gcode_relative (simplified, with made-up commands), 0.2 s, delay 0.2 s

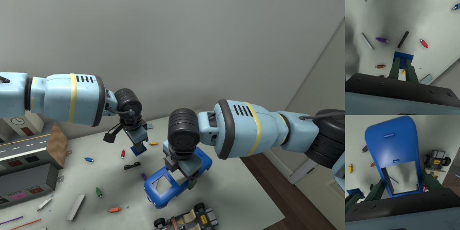R 409 -24 111, 1 0 -100, -78 -62 -1, 90. L 525 133 91, 1 0 -100, 79 61 1, 16. Base. Head 0 42. Camera 170 0 574, 74 0 -67, 0 -100 0

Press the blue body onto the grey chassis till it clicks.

T1 G91 G1 X0.0 Y0.0 Z0.0 A0.0 B0.0 C0.0 S80.4
T2 G91 G1 X0.0 Y0.0 Z0.0 A0.0 B0.0 C0.0 S0.2
M100 (base) -17.9 18.9 -3.3
